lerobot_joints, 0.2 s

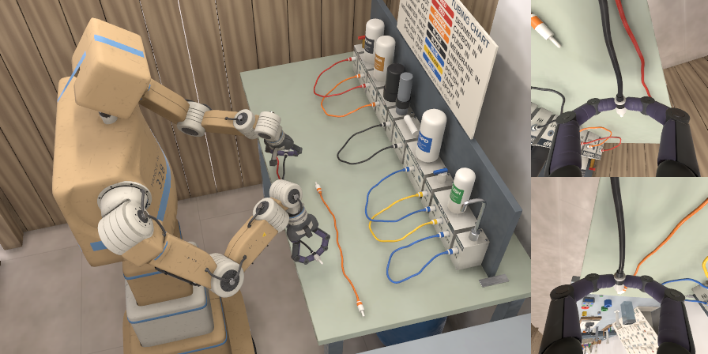R joints 33 7 -38 88 0 -108 12, 471 -212 72, 26 -32 -91, 92 36 14, 8, tips 0 -13 129, 0 12 130. L joints 34 6 -38 85 -2 -105 9, 486 206 71, 29 31 -91, -89 44 -13, 8, tips 0 14 129, 0 -11 130. Torso joints 600. Base. Camera 238 -1087 1428, 9 66 -74, 98 -20 -7
{"right_j1.pos": 33.3, "right_j2.pos": 6.7, "right_j3.pos": -38.3, "right_j4.pos": 88.1, "right_j5.pos": -0.2, "right_j6.pos": -108.4, "right_j7.pos": 12.2, "right_grip.pos": 7, "right_thumb_x.pos": 0.0, "right_thumb_y.pos": -12.8, "right_thumb_z.pos": 128.9, "right_index_x.pos": 0.0, "right_index_y.pos": 12.2, "right_index_z.pos": 129.6, "left_j1.pos": 34.5, "left_j2.pos": 5.6, "left_j3.pos": -37.7, "left_j4.pos": 85.0, "left_j5.pos": -2.2, "left_j6.pos": -105.3, "left_j7.pos": 9.2, "left_grip.pos": 7, "left_thumb_x.pos": 0.0, "left_thumb_y.pos": 14.0, "left_thumb_z.pos": 129.3, "left_index_x.pos": 0.0, "left_index_y.pos": -10.9, "left_index_z.pos": 130.1, "t1.pos": 599.8, "forward.pos": 0.0, "left.pos": 0.0, "turn_left.pos": 0.0}

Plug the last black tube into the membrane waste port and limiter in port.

{"right_j1.pos": 31.5, "right_j2.pos": 6.7, "right_j3.pos": -35.3, "right_j4.pos": 91.8, "right_j5.pos": -3.3, "right_j6.pos": -106.8, "right_j7.pos": 4.8, "right_grip.pos": 0, "right_thumb_x.pos": 0.0, "right_thumb_y.pos": -7.8, "right_thumb_z.pos": 126.9, "right_index_x.pos": 0.0, "right_index_y.pos": 4.2, "right_index_z.pos": 125.5, "left_j1.pos": 32.8, "left_j2.pos": 5.6, "left_j3.pos": -34.8, "left_j4.pos": 88.7, "left_j5.pos": -5.5, "left_j6.pos": -104.2, "left_j7.pos": 2.3, "left_grip.pos": 0, "left_thumb_x.pos": 0.0, "left_thumb_y.pos": 7.4, "left_thumb_z.pos": 126.2, "left_index_x.pos": 0.0, "left_index_y.pos": -0.9, "left_index_z.pos": 125.0, "t1.pos": 599.8, "forward.pos": -0.1, "left.pos": 0.0, "turn_left.pos": 0.0}
